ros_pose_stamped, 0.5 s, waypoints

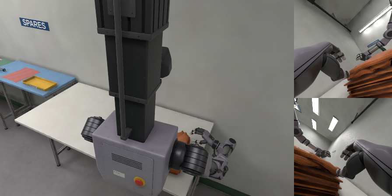R 576 -164 911, 13 91 -40, 17 38 91, 40, tips 15 20 125, 23 75 125, 5 75 125, -13 75 122, -34 75 110. L 578 157 916, 13 -91 -40, -17 38 -91, 39, tips 15 -20 124, 23 -74 125, 5 -74 125, -13 -74 122, -34 -75 110. Base. Camera -550 -254 1900, 79 31 -53, 37 -93 2
right_pose: {position: {x: 0.5761, y: -0.1644, z: 0.9107}, orientation: {x: 0.109, y: 0.831, z: 0.546, w: 0.007}}
right_gripper: {position: 0.0401}
right_thumb: {thumb_x: 0.0148, thumb_y: 0.0196, thumb_z: 0.1246}
right_index: {index_x: 0.0230, index_y: 0.0747, index_z: 0.1253}
right_middle: {middle_x: 0.0050, middle_y: 0.0748, middle_z: 0.1253}
right_ring: {ring_x: -0.0133, ring_y: 0.0748, ring_z: 0.1216}
right_little: {little_x: -0.0340, little_y: 0.0755, little_z: 0.1097}
left_pose: {position: {x: 0.5779, y: 0.1573, z: 0.9161}, orientation: {x: -0.107, y: 0.831, z: -0.547, w: 0.005}}
left_gripper: {position: 0.0386}
left_thumb: {thumb_x: 0.0152, thumb_y: -0.0203, thumb_z: 0.1244}
left_index: {index_x: 0.0229, index_y: -0.0738, index_z: 0.1255}
left_middle: {middle_x: 0.0050, middle_y: -0.0741, middle_z: 0.1255}
left_ring: {ring_x: -0.0132, ring_y: -0.0743, ring_z: 0.1217}
left_little: {little_x: -0.0339, little_y: -0.0747, little_z: 0.1096}
base: {forward: 0.0000, left: 0.0000, turn_left: 0.000}

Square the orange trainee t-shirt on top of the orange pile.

right_pose: {position: {x: 0.5740, y: -0.1616, z: 0.9122}, orientation: {x: 0.094, y: 0.834, z: 0.543, w: 0.021}}
right_gripper: {position: 0.0500}
right_thumb: {thumb_x: 0.0148, thumb_y: 0.0146, thumb_z: 0.1246}
right_index: {index_x: 0.0239, index_y: 0.0794, index_z: 0.1253}
right_middle: {middle_x: 0.0050, middle_y: 0.0795, middle_z: 0.1253}
right_ring: {ring_x: -0.0142, ring_y: 0.0796, ring_z: 0.1216}
right_little: {little_x: -0.0347, little_y: 0.0802, little_z: 0.1097}
left_pose: {position: {x: 0.5758, y: 0.1555, z: 0.9179}, orientation: {x: -0.092, y: 0.834, z: -0.543, w: 0.020}}
left_gripper: {position: 0.0498}
left_thumb: {thumb_x: 0.0152, thumb_y: -0.0146, thumb_z: 0.1244}
left_index: {index_x: 0.0238, index_y: -0.0787, index_z: 0.1255}
left_middle: {middle_x: 0.0050, middle_y: -0.0790, middle_z: 0.1255}
left_ring: {ring_x: -0.0141, ring_y: -0.0791, ring_z: 0.1217}
left_little: {little_x: -0.0346, little_y: -0.0795, little_z: 0.1095}
base: {forward: -0.0003, left: 0.0000, turn_left: 0.000}
